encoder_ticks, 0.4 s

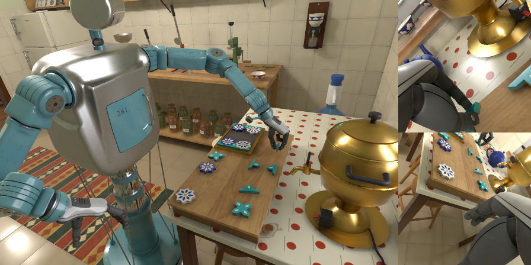R joints -16 43 34 126 82 -91 -45, 308 -369 195, 0 0 -100, 57 82 0, 96, tips 15 -12 123, 21 106 124, 4 106 125. L joints 86 42 -109 74 57 -36 54, 624 292 121, 0 0 -100, -100 2 0, 0, tips 15 -38 124, 16 -58 125, 7 -44 68. Torso joints 340. Base. Camera 750 -607 694, -42 77 -48, 89 45 -8
1871,2532,2435,3477,2980,1015,1540,96,15,-12,123,21,106,124,4,106,125,3031,2525,806,2887,2701,1644,2662,0,15,-38,124,16,-58,125,7,-44,68,340,0,0,2048

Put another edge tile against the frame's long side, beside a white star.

1871,2532,2435,3477,2979,1015,1540,96,15,-12,123,21,106,124,4,106,125,3049,2743,807,3097,2652,1642,2655,0,16,-45,122,17,-52,123,7,-44,65,340,0,0,2048
